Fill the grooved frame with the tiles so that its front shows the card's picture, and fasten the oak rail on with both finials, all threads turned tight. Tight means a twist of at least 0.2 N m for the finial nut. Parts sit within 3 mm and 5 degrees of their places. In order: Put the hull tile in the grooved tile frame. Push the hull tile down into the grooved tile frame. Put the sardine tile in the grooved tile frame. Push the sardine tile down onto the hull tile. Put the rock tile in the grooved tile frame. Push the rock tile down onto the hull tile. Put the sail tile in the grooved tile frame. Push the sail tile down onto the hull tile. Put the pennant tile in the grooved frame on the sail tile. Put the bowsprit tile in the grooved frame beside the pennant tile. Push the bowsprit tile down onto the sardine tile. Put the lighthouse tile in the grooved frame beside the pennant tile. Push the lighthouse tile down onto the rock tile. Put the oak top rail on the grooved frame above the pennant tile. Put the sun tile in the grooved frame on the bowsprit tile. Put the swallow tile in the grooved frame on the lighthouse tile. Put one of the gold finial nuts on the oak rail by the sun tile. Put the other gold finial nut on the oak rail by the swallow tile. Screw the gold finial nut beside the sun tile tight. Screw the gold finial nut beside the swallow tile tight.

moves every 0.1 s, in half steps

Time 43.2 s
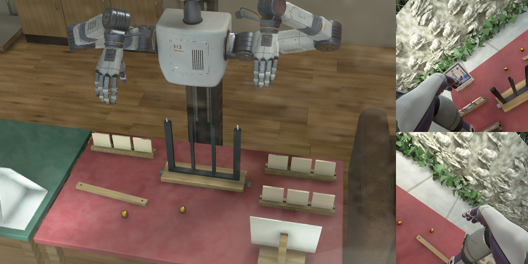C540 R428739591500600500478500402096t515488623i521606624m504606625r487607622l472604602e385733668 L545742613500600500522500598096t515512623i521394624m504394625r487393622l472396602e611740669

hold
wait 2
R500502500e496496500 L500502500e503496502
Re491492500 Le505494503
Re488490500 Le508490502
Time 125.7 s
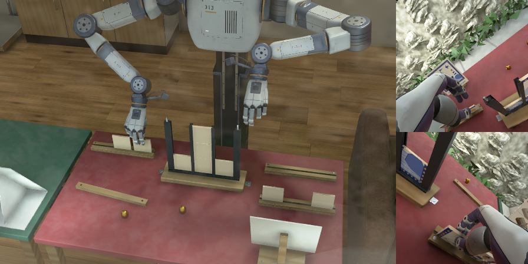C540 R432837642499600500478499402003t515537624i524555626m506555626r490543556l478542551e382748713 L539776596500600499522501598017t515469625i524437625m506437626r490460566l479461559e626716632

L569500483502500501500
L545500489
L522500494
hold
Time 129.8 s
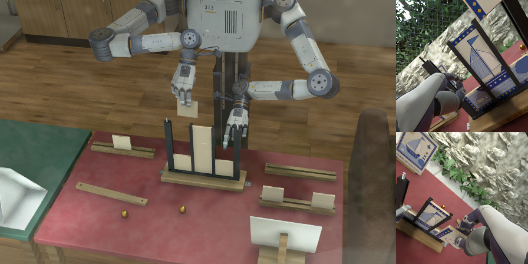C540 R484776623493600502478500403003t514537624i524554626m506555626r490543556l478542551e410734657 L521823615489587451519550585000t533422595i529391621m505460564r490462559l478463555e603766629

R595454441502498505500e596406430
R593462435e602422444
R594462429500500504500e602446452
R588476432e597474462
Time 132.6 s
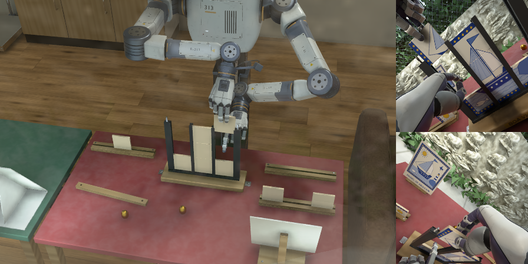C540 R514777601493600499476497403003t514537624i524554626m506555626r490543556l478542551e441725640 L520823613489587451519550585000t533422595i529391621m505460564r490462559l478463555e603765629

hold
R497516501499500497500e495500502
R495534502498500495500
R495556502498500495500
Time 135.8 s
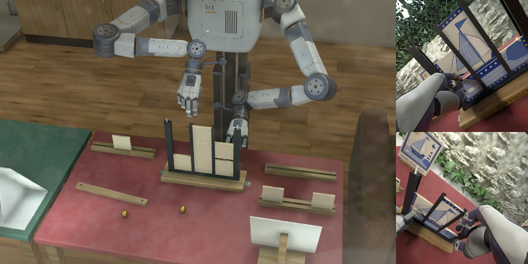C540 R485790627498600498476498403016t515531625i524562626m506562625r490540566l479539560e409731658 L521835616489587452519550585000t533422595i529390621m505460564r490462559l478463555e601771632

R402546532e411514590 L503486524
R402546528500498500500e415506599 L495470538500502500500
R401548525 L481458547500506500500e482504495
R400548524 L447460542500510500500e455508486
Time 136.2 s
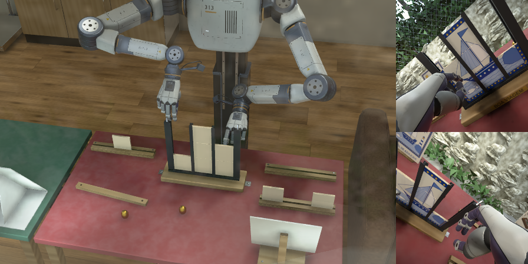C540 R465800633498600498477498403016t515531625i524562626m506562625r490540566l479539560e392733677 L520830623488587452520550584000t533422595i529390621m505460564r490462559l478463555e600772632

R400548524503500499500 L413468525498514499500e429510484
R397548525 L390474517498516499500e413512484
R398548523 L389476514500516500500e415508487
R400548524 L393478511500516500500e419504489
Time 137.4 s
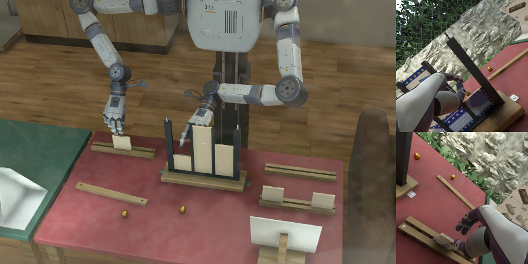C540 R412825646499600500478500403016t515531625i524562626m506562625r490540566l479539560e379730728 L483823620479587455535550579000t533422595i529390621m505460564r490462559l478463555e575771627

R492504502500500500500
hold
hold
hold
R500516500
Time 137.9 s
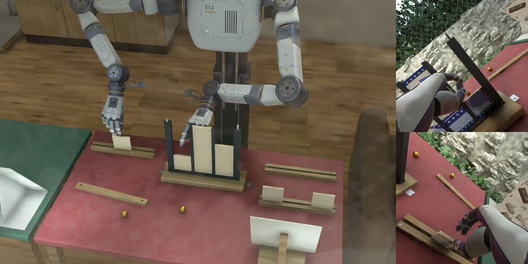C540 R411825647499600500478500403016t515531625i524562626m506562625r490540566l479539560e379730728 L483823620479587454535550579000t533422595i529390621m505460564r490462559l478463555e575771627

R500530500
R500542500
R500542500t500506500i500494500m500495500
R500538500
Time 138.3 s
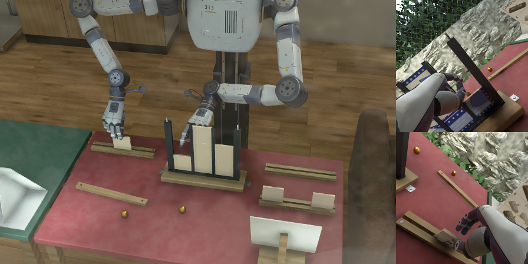C540 R411832647500600500478500403014t515532625i524561626m506561625r490540566l479539560e379733724 L483823620479587454535550579000t533422595i529390621m505460564r490462559l478463555e575771627

R500532500i500493499
R500518500t500505500i500493499m500495500
Rt500501500i500496500m500495500
Ri500499500m500495500
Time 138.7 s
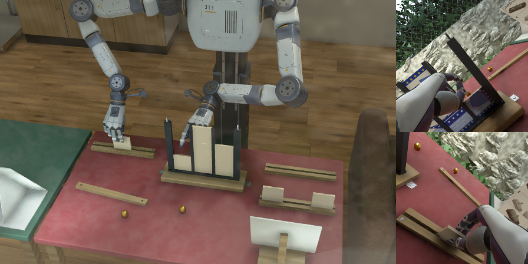C540 R411836647500600500478500403004t515536625i524555626m506555626r490540566l479539560e379734722 L483823620479587454535550579000t533422595i529390621m505460564r490462559l478463555e575771627

R500502500t500506498i499498499m500500499
Rt501512496i499496498m500499498r500500498l500500498
Rt501513496m500498498r500500497
Rt501511497i499495498l501500497
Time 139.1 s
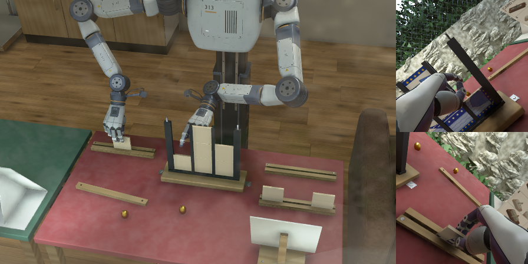C540 R411836647499600500478500403003t515537624i524555626m506556625r490540564l479540558e379734722 L483823620479587454535550579000t533422595i529390621m505460564r490462559l478463555e575771627

Rt501510497m500496498r500500497
Rt501509497i498494498r500500497l501500498
R500494500l500500498
R500480500r500500497l500500498
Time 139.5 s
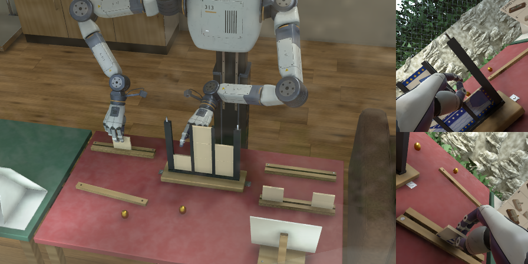C540 R411836647499600500478500403003t515537625i524555626m507556625r491540561l479540555e379734722 L483823620479587454535550579000t533422595i529390621m505460564r490462559l478463555e575771627

R500456500
R500436500r499500497l500500498
R503414499
R503398499
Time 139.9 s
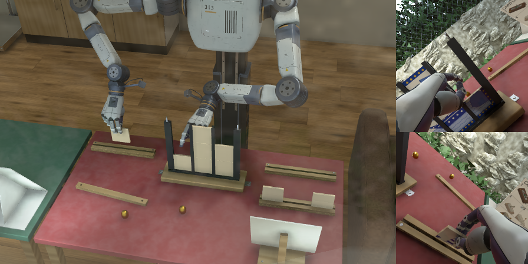C540 R411822646499600500478500403003t515537625i524555626m507556625r490540558l479540553e379730729 L483823620479587454535550579000t533422595i529390621m505460564r490462559l478463555e575771627

R509386496r500501499l500501498
R515384490
R525388484501500503500
R531390481r500501499l500501499
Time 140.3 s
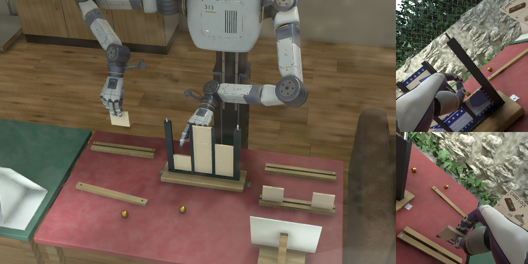C540 R415800645498600500477499403003t515537625i524555626m507556625r490541557l478541551e380727737 L483823620479587454535550579000t533422595i529390621m505460564r490462559l478463555e575771627

R537390479501500503500
R538388477501500503500
R539390478503500504500r500502499
R539392478e495478447 Le500500500
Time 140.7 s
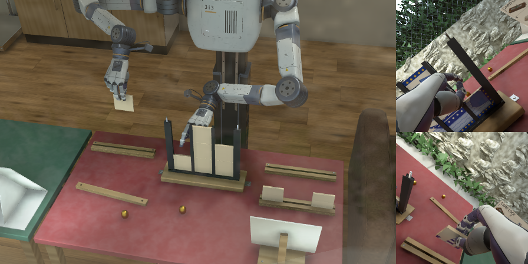C540 R422778641496600501477500403003t515537625i524555626m507556625r490542556l478541551e379725732 L483823620479587454535550579000t533422595i529390621m505460564r490462559l478463555e575771627

R544394474501500503500
R552398467501500503500
R567412462503500504500
R578424454503500504500
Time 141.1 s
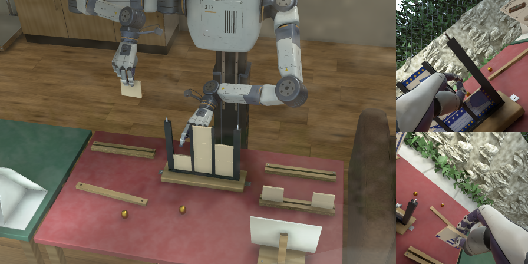C540 R433759634494600501477500403003t515537625i524555626m507556625r490543556l478541551e379718717 L483823620479587454535550579000t533422595i529390621m505460564r490462559l478463555e575771627

R585442449503500504500e531442371
R595458445501500503500e542442370
R600474443500500504500e554448370
R603488443e566460372
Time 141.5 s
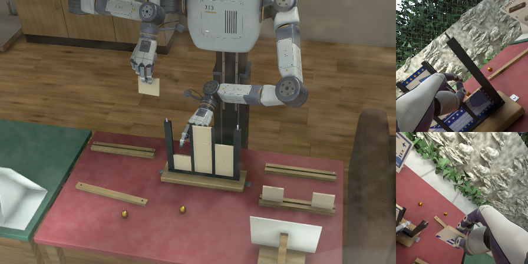C540 R452751623491600502477500403003t515537625i524555626m507556625r490543556l478541551e386708691 L483823620479587454535550579000t533422595i529390621m505460564r490462559l478463555e575772627

R604496441501500503500e574466379
R601500442501500503500e580476389
R595514445501500503500e582484401
R581538453501500503500
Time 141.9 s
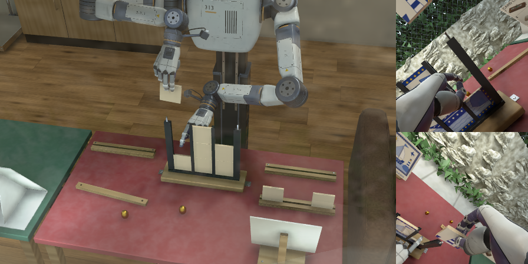C540 R471753612489599503477501403003t515537625i524555626m507556625r490543556l478541551e402702669 L483823620479587454535550579000t533422595i529390621m505460564r490462559l478463555e575772627

R557562468501500503500
R528574486
R506570497
R496556503
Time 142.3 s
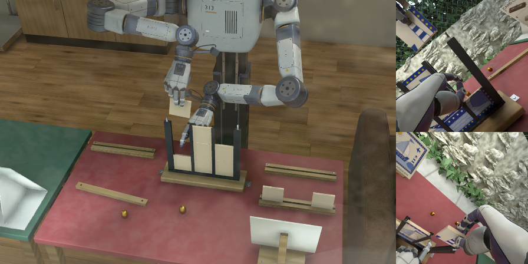C540 R476766609488599504477501403003t515537625i524555626m507556625r490543556l478541551e409708660 L483823620479587454535550579000t533422595i529390621m505460564r490462559l478463555e575772627

R496536503
R500516500
R503504499499500502500
hold
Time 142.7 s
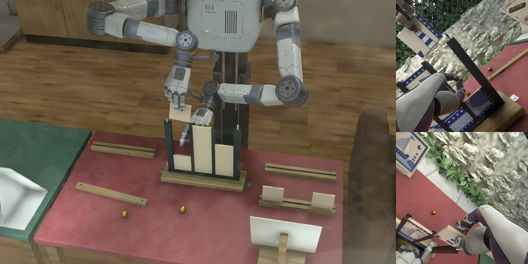C540 R476770609488599503477500403003t515537625i524555626m507556625r490543556l478541551e409711659 L483823620479587454535550579000t533422595i529390621m505460564r490462559l478463555e575772627

hold
R497504501497502498500
R498510503492502498500
R498514503e496502503
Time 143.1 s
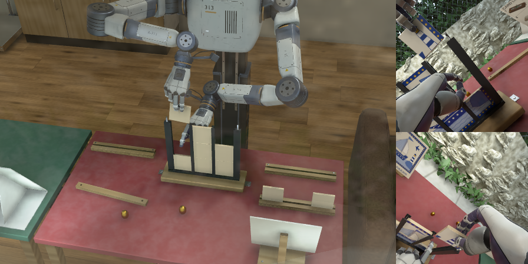C540 R476771609489599500476497403003t515537625i524555626m507556625r490543556l478541551e408711659 L483823620479587454535550579000t533422595i529390621m505460564r490462559l478463555e575772627

R501512503
R503510499
R505510498500502500500
R504508497
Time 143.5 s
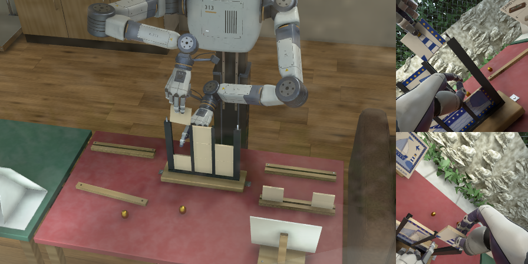C540 R477773609489599500476497403003t515537625i524555626m507556625r490543556l478541551e409712659 L483823620479587454535550579000t533422595i529390621m505460564r490462559l478463555e575772627

R503506499
R500508500499500497500
R497510501
R492516502499500490500
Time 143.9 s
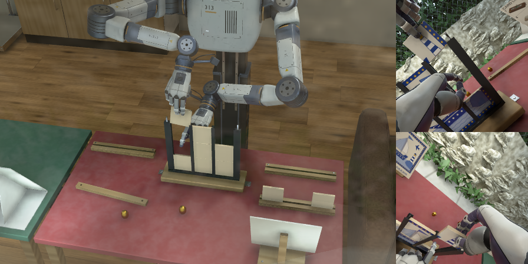C540 R476775609490600499476497403003t515537625i524555626m507556625r490543556l478541551e409713659 L483823620479587454535550579000t533422595i529390621m505460564r490462559l478463555e575772627

R486516504497500485500
R489512503496500486500
R495504502
hold
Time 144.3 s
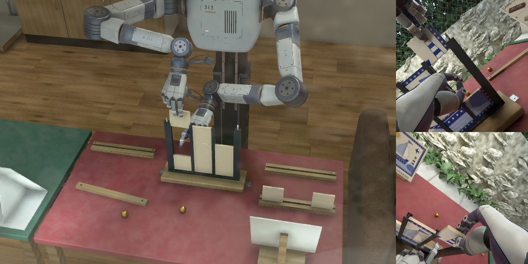C540 R475777610497600497475497403003t515537625i524555626m507556625r490543556l478541551e404716662 L483823620479587454535550579000t533422595i529390621m505460564r490462559l478463555e575772627

hold
hold
hold
R496516503499500497500
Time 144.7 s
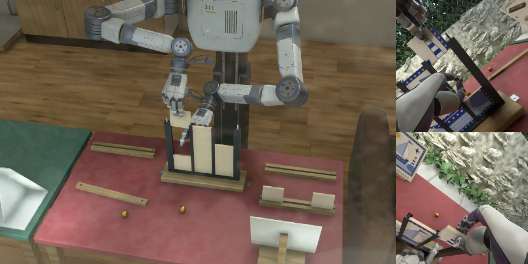C540 R475777610497600497475497403003t515537625i524555626m507556625r490543556l478541551e404716662 L483823620479587454535550579000t533422595i529390621m505460564r490462559l478463555e575772627

R495532502498500495500
R495556502
R497564501499500497500e498534499
R499562502e499530497
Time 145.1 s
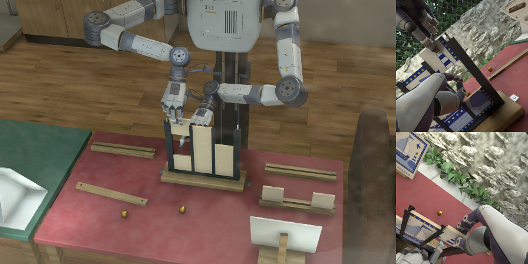C540 R474788610500600497475497403003t515537625i524555626m507556625r490543556l478541551e403722663 L483823620479587454535550579000t533422595i529390621m505460564r490462559l478463555e575772627

R500546500e502522497
R500528500
R502516501t501507498i500496499m499497499
R500504500t500502500i500499500m500499500
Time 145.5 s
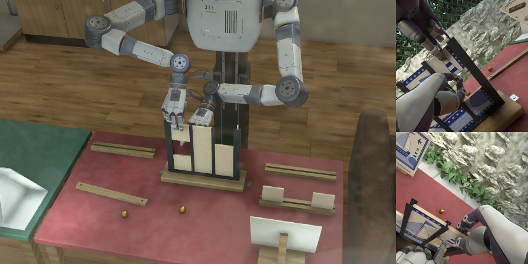C540 R474793610500600497475497403003t515537625i524555626m506556625r490543556l478541551e404725662 L483823620479587455535550579000t533422595i529390622m505460564r490462559l478463555e575772627

Rt500499500i500501500m500501500
Rt500497500i500503500m501503500
Rt500495500i500505500m500505500
Rt500494500i500507500m500506500r500498504l500499504
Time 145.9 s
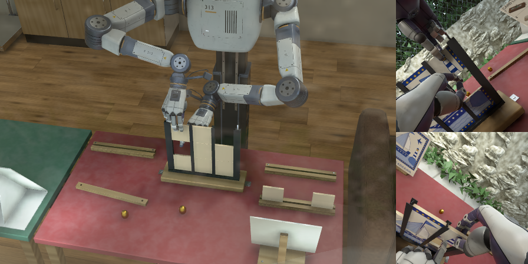C540 R474793610500600497475497403011t515533625i524559626m507559625r490543556l478541551e404725662 L483823620479587454535550579000t533422595i529391622m505460564r490462559l478463555e575772627

Rt500497500l500499503
Ri500503499m500502500r500498507l501498506
Rr500500504l500500503
Rr500500504l500500503
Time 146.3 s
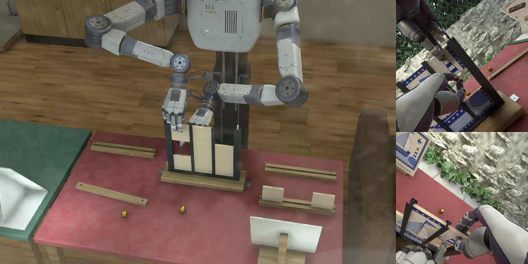C540 R474793610500600497475497403017t515531625i524563625m507563625r490541563l478540556e404725662 L483823620479587454535550579000t533422595i529391622m505460564r490462559l478463555e575771627

Rl500500502
Rr500500502 Li500498499
R500496500r500500502 L500502500
R500480500l501500501 L500514500
R498460499t500494499i500505500m499506500r500499501 L499528502
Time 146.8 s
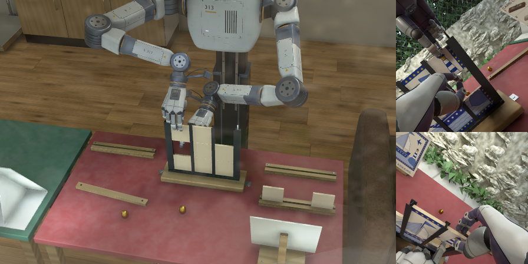C540 R474791610500600497475497403017t515531625i524563625m507563625r490541565l479540559e403725662 L483824620479587454535550579000t533422595i529390621m505460564r490462559l478463555e575772627

R491432495t500489499i500510500m499511500 L499542502e492514510
R480418491t500490500l500499501 L498544503
R445436479501502498500m500506500e469462540 L498540503
R412472469e455482557 L501532507
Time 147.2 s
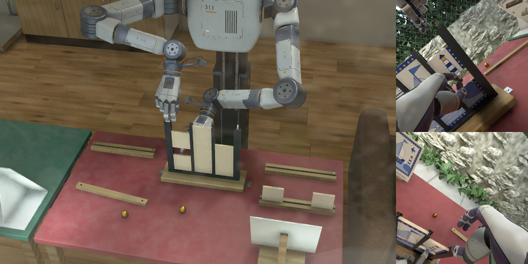C540 R468778607500600497474497403037t515521625i524572625m506573625r490540566l479539560e400718667 L483832621479586454535550579000t533422595i529390621m505460564r490462559l478463555e574775629

R397516463503504499500e451506560 L501518507i499499500
R399548464e461524549 L500510509
R412574469502504501500e474534534 L502504508
R422584471e481538526 L504504509
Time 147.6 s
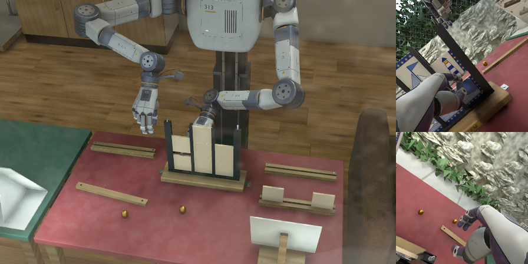C540 R449788601500600499473499404038t515520625i524573625m506574625r490540566l479539560e392721676 L483834622479587454535550579000t533422595i528389621m505460564r490462559l478463555e573776631

R428592474500504500500e488542518 L504506509i500500499e503506502
R428592474500504500500e492540514 L502504513i501500499e498506503
R425592474500504500500e494536510 L502498517
R425594474500504500500 L504490523i501500500
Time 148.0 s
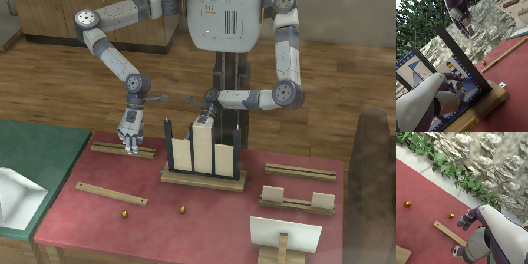C540 R434806595500600499470499405038t515520625i524573625m506574625r490540566l479539560e390728679 L484835625479587454535550579000t533422595i529390620m505460564r490462559l478463555e573778631

R426590473500504500500 L508474532501500498500e502498501
R428592474499504502500 L513460539506498497500e502492501
R428590474499504502500 L518458537515494494500e505490498
R427594475500504500500 L522462526523490492500e510494494
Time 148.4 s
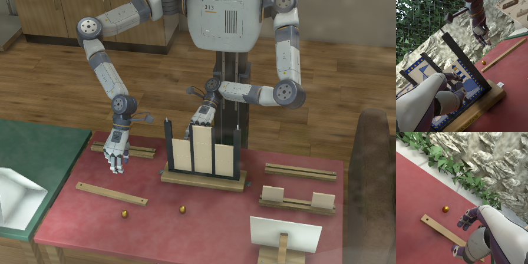C540 R419824590500600500468500405038t515520625i524573625m506574625r490540566l479539560e392735678 L487828632482590460534544583000t533422595i529390621m505460564r490462559l478463555e574777631

R430586473500504500500 L522464514528488490500e511490492
R436582476500504500500 L522468510531488490500
R452562480 L522468510532488488500
R466542488 L522470510532488488500
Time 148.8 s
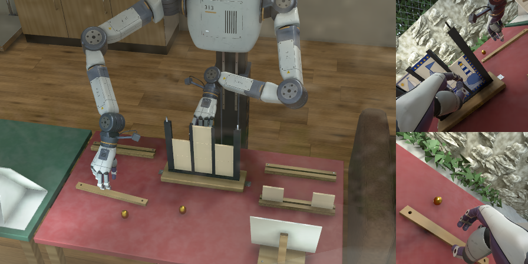C540 R408839586500600501466501406038t515520625i524573625m506574625r490540566l479539560e395743675 L492822635492597478530523593000t533422595i529390621m505460564r490462559l478463555e576776630

R486518492 L521470512531488490500
L522472510531488490500
L518476508525490491500e503492495
R500500500 L513482505520492493500
